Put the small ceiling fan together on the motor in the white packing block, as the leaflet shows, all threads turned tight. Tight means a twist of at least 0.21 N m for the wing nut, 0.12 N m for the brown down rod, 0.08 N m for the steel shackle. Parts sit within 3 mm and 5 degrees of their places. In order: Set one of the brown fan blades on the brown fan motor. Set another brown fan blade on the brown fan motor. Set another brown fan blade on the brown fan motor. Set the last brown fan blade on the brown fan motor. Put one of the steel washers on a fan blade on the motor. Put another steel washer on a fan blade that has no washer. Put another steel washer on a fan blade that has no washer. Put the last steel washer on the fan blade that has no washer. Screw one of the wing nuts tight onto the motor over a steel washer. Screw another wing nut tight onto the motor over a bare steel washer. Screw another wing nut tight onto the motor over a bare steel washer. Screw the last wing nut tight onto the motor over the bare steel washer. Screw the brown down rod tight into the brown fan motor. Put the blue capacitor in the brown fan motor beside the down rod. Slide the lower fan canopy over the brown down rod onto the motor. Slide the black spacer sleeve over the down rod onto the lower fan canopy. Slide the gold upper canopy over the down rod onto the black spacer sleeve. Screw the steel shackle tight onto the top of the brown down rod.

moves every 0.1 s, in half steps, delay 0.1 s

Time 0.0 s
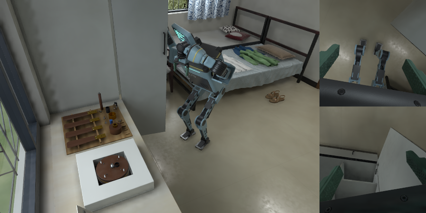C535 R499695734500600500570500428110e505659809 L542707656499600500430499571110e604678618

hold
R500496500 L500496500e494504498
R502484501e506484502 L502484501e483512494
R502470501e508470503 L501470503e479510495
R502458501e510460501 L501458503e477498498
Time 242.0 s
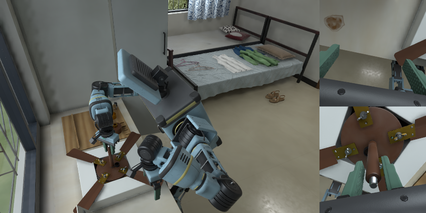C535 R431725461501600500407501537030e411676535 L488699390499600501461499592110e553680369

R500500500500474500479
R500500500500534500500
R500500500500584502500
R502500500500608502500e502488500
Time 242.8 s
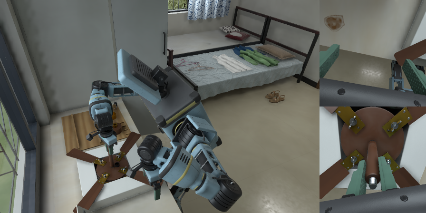C535 R431725461501600500446501584020e411674536 L488699390499600501461499592110e553680369

R500500500499620504500e507478497
R500500500502620502500
R500500500502618502500e506480499
R500500502500618502500
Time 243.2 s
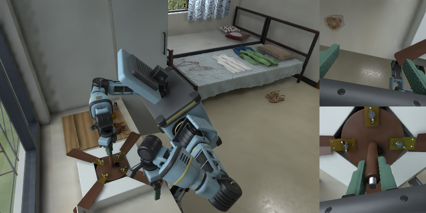C535 R431725461500600499532500595020e412670536 L488699390499600501461499592110e553680369

R500500500500620502500e508474499
R500500500502620502500
R500500502501618504500
R500502502501618504500e510474498
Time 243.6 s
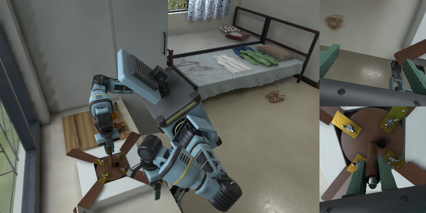C535 R431725461501600500594500534020e413665536 L488699390499600501461499592110e553680369

R500502500499620504500
R500502502499620504500
R500502502499618504500e512472498
R500502502501618504500
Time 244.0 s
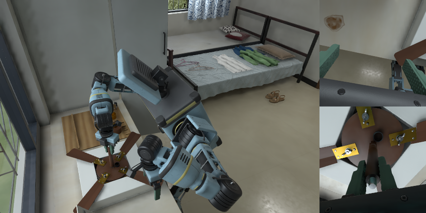C535 R431725461501600500585499448020e415661536 L488699390499600501461499592110e553680369

R498502502501620504500e517468495
R498502502501620504500
R498502502501620504500e519468493
R498502502501620504500
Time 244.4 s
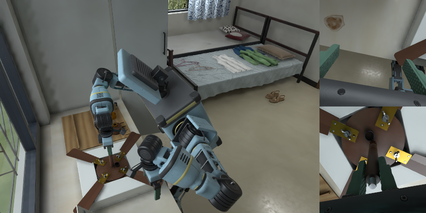C535 R431725461501600499512499401020e418655536 L488699390499600501461499592110e553680369

R498502502502618502500e524466491
R497502504502588502500
R500502502502540502510
R500502502502478500500
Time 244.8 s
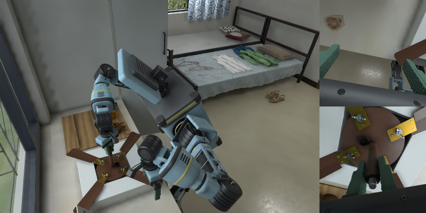C535 R431725461501600499437500423020e422648535 L488699390499600501461499592110e553680369

R500500502502420500500
R500498500502390500500e484528502
R500498498502380498500
R500500498502380498500e484530502
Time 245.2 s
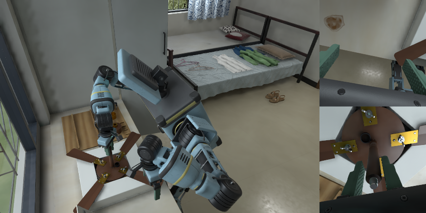C535 R431726461500600500477500403030e419652535 L488699390499600501461499592110e553680369

R500500500500382498500
R500500500500382498500e488524502
R500502500502380498500
R500500500500380498500e490524500
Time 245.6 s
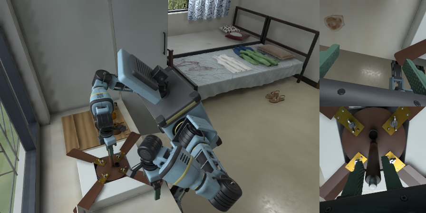C535 R431726461500600500562500422030e416658536 L488699390499600501461499592110e553680369

R500500500500380498500
R500500500500380500500e491520503
R500500500502382500500
R500500498502382498500e494520497
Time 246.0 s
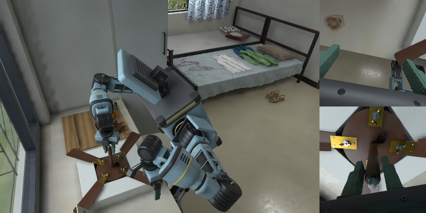C535 R431726461500600500600500500030e414664536 L488699390499600501461499592110e553680369

R500500498502382498500
R500500500502380498500e494520501
R500500500500380498500
R500500500500382498500e496514501
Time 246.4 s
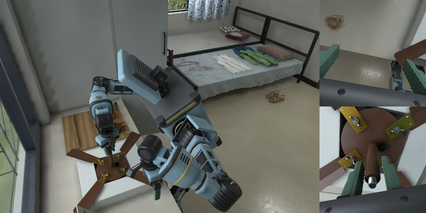C535 R431725461500600500562500579030e412668536 L488699390499600501461499592110e553680369

R502500500500382498500
R502500500500382500500
R500500500500380500500e496516497
R498500500502382498500
